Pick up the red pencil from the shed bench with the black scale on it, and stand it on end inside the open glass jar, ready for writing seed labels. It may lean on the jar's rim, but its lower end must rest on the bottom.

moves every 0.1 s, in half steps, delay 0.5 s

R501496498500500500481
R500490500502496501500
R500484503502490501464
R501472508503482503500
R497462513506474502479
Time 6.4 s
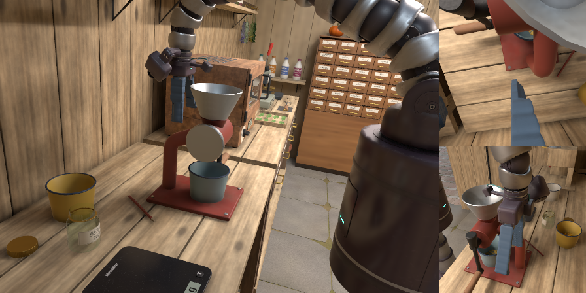C520 R469572506499600500473500404116e513466476

R496454512507468503500
R495454506510464503473
R494456498513464503500
R493458489514466501482
R493458484514468501500
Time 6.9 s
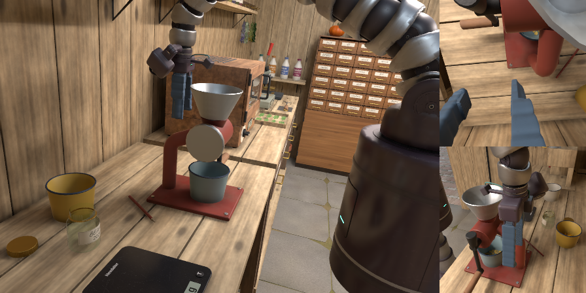C520 R469568508498600502483501402076e514464476

R490462477516468500500
R488466470517468498500
R486470463517468498500
R486476460517468498500
R487480459518470497500
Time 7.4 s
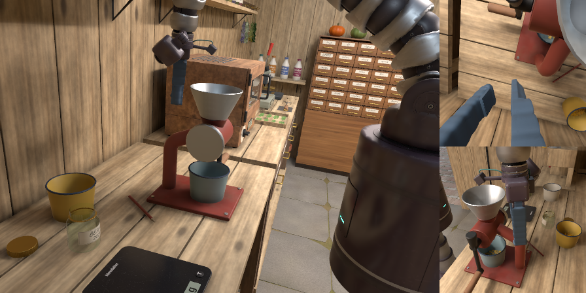C520 R467557508493599512515512402033e516455470

R485484455520470498500
R486488450520470498500
R486494450519470495500
R486496453519470495500
R485500452519470495500
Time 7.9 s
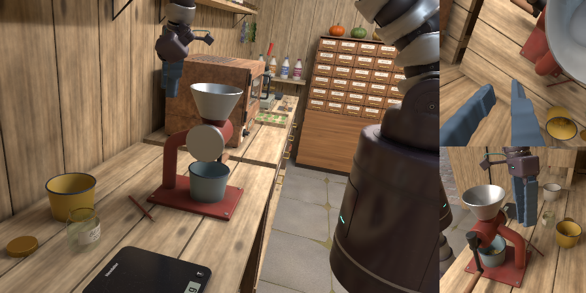C520 R463550500489596525544527414033e517446456

R489508450519470495500
R486512450519470495500
R489516453519472495500
R492522453521470493500
R491524454521470493500
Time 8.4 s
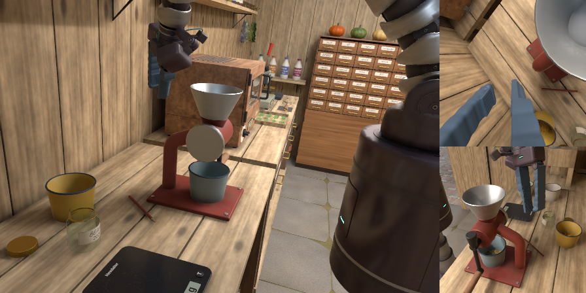C520 R458548487483590539567540437033e516444436

R492528455521472493500
R494532459519472495500
R497536462519472495500
R496542463521470493500
R502548468521472493500
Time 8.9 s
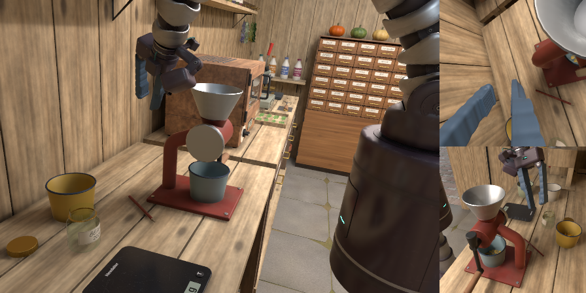C520 R455554474476583551583545467033e515449416

R504552473521472493500
R506550477519474495500
R507542482518480497500
R506538487515482497500
R506538487513482497500
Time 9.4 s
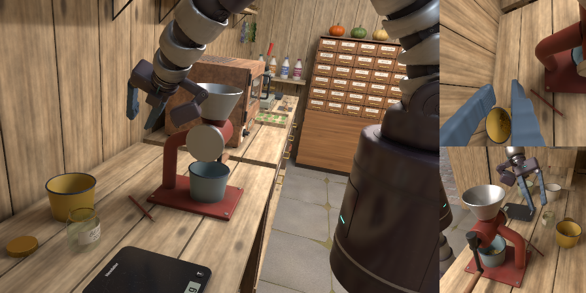C520 R453565463465573559590543499033e516464396

R509540489513484497500
R510540490515484497500
R509544489518482497500
R508558486522480495500
R510568488525478494500
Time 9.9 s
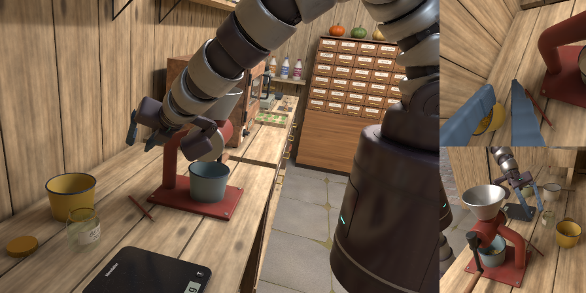C520 R454578458455563563589537526033e521484383

R513574490526478493500e479582504
R513572490528480494500e470582509
R515572491529480493500e466590516
R514566496528482494500e475588521
R511554499525488494500e484576523
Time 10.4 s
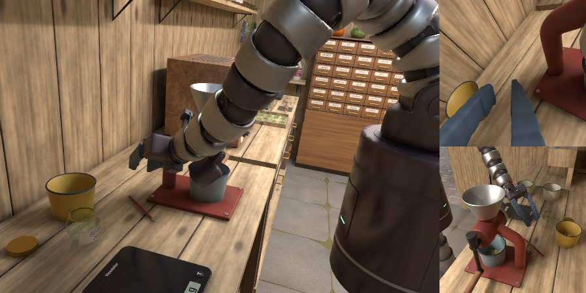C520 R456595455445553565583525549033e521504379

R508538499519492495500e489556520
R507520501511494496500
R506506502
R503500503
R502498501500500500500
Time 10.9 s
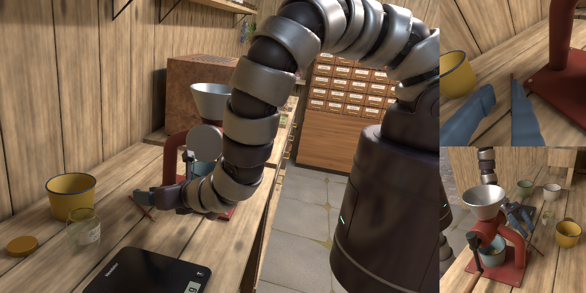C520 R459612453438541567575507565033e515522382

hold
hold
hold
hold
R504496501
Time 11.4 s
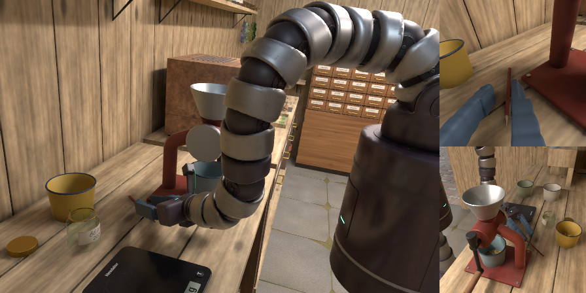C520 R460617453437537568573500568033e514531385

R504494501
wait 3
R499500502
R496504499
R496506499502500501500
R498506499
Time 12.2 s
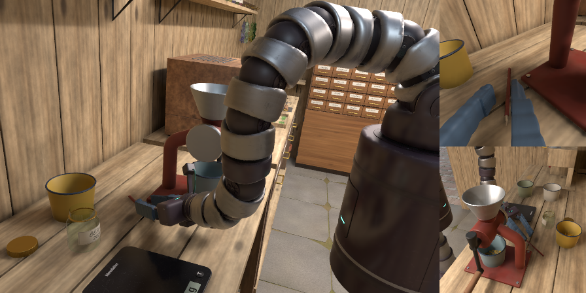C520 R460616453437537568573500568033e514531385

R502508501
R502508501
R502506501
R503506503
R503506503
R502508501
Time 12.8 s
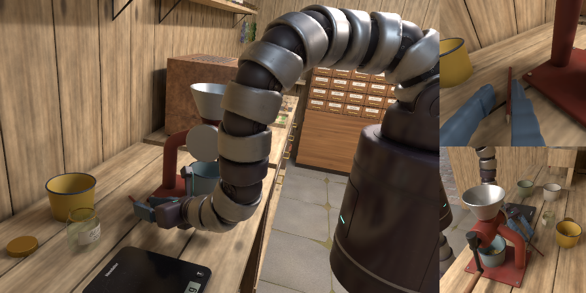C520 R459618453437536569574500568033e513532386

R503508500
R502496501
hold
R503498500
hold
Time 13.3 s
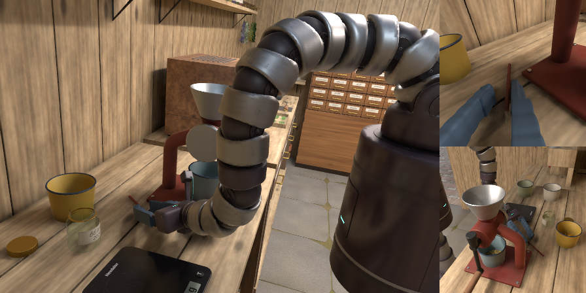C520 R459621453437536569573500568033e512535388

hold
hold
R500498497498500499489
R495498493498500499481
R492498491
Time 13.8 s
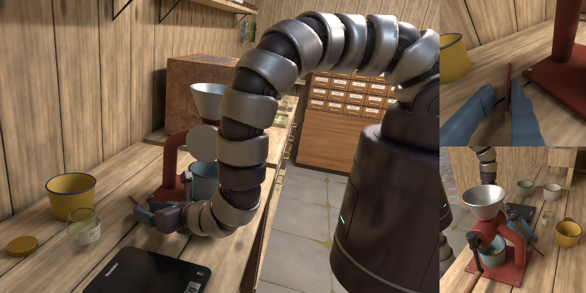C520 R459621453437536569573500568033e512535388

R492498491500498500492
hold
hold
hold
hold
hold
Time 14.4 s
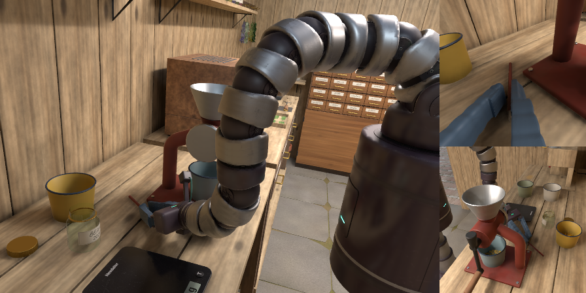C520 R458621453437537569574499568014e512535388

R505500497
R513500493499498502500
R531502487500496500500
R545502482500494500500
R553502479498494499500
R554502477498494499500
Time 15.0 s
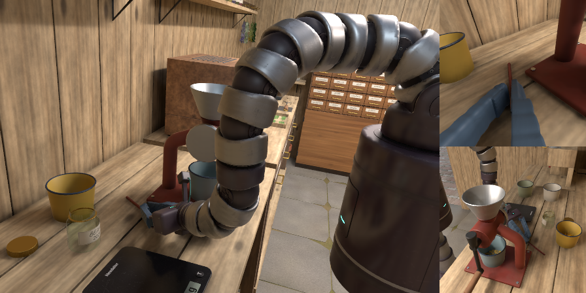C520 R458621452437537568573499568007e512535388

R554502477498494499500e536512452
R553502479500494497500e531516448
R554502477500494497500e537518448
R557502477498494499500e546518450
R556502475498494499500e546522452
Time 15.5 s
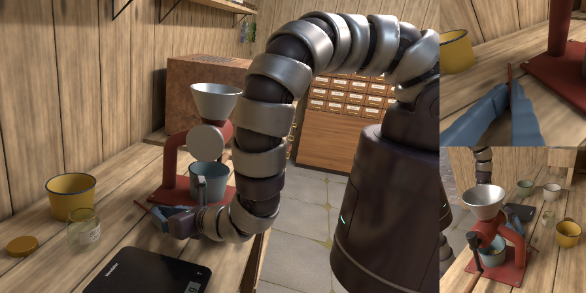C520 R467621447433536565569500572007e519537382

R556504478500496497500e546520452
R555504480500496497500e551520456
R548502479498496496500
R534502486497498497500
R522502492500500500506
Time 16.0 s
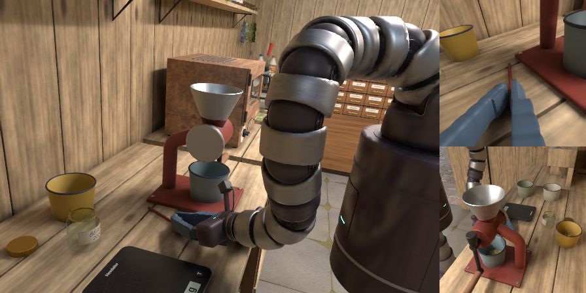C520 R482621441427535558563501578007e533543366

R512502494503500505500
R510502498507500508500
R510502498507500511500
R510502498507502511487
hold
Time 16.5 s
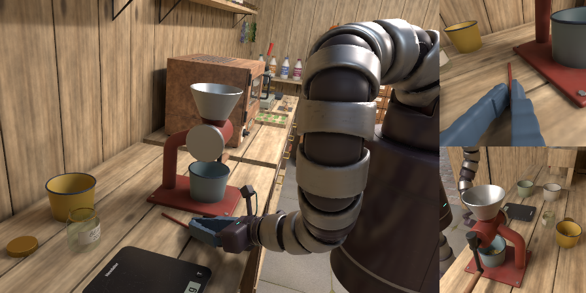C520 R492621436425535556559501580008e544547358

hold
hold
R504502501498500499500
hold
hold
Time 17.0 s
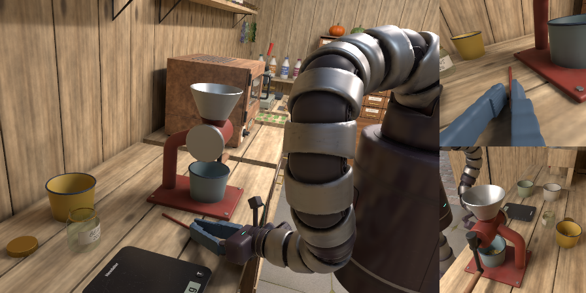C520 R492621436422523558560500580008e542555360

R497494497496500499500
R491484495492500501500
R479466491482502501500
R470454486472504500500e523426462
R461444484466508498500e514414460
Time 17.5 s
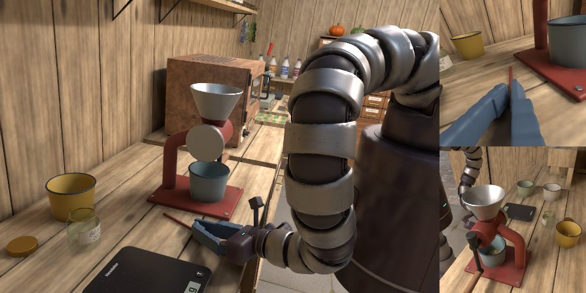C520 R493621436422523558560501580006e542555360

R460442483466510498500e502410468
R459444480464512500500e487406482
R462446480464512500500e469400493
R462448480464512497500e467398506
R463450483466512498500e466396516
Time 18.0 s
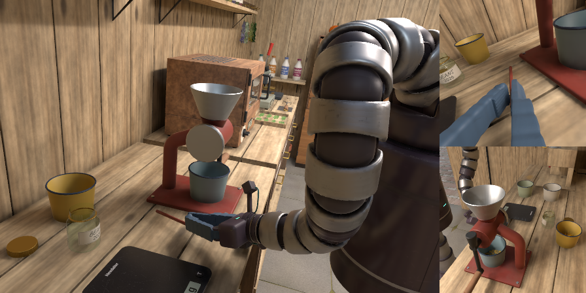C520 R486613433423535553561517578006e547541353

R464450484467512496500e448386533
R461452481467512496500
R462454480466512498500
R462454480464512497500
R461456481465514495500
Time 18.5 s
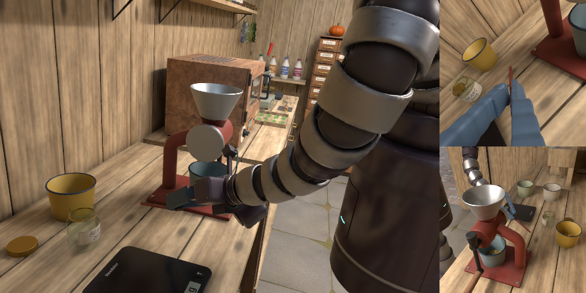C520 R476600428429552547568537563006e543519352

R463458483467514494500
R461456481467514494500
R463458483468516492500e462410592
R466460485469518491500e466420590
R464464484466518491500e474438577
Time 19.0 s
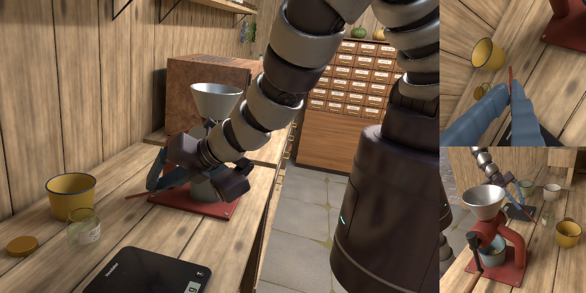C520 R465588422436568536577551539006e529487364

R466468485466518491500
R464468484469518491500
R467472484470518489500
R467474481469520488500
R467478481469520488500
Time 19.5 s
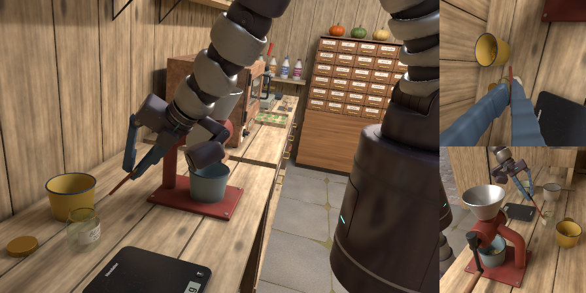C520 R454577417447581524584553511006e521462384

R469484481469520488500
R474494482469520488500
R478502485473518489500
R484504487479512491500
R490504490487508494500
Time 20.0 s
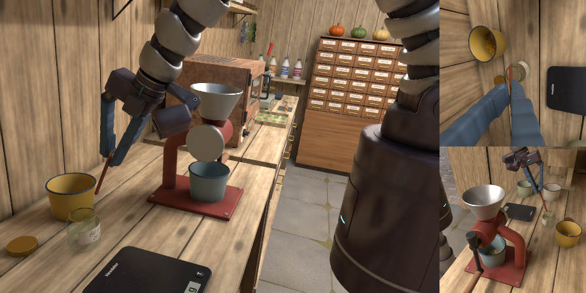C520 R444569412459591510589542481006e517455393

R501506496493504497500
R503502497
hold
hold
hold
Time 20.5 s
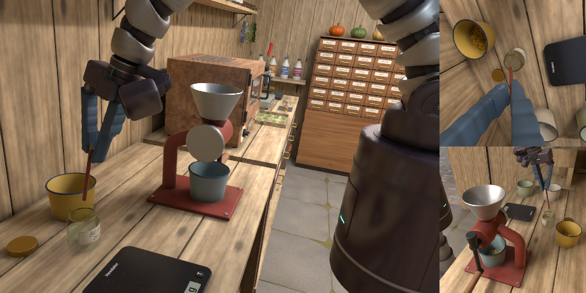C520 R438568409469595496588527460006e509457404

hold
R499506502
R495518503
R491540505500502500500
R489556507
R491566508
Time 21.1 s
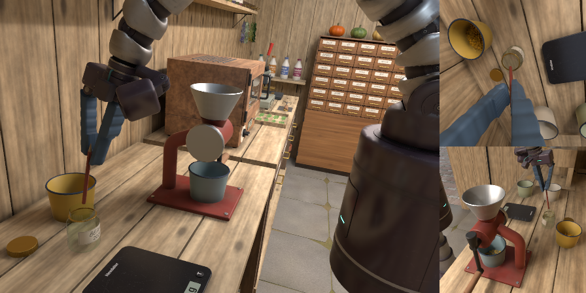C520 R438569408470595495587525459006e508458406

R495570509
R495558509499500502500
R497548507
R496532505
R499520502
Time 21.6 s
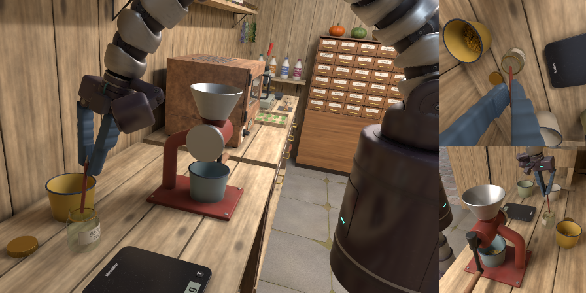C520 R435577409471595495587525458006e505465409

R502510501
R503504503
hold
R503498500
hold
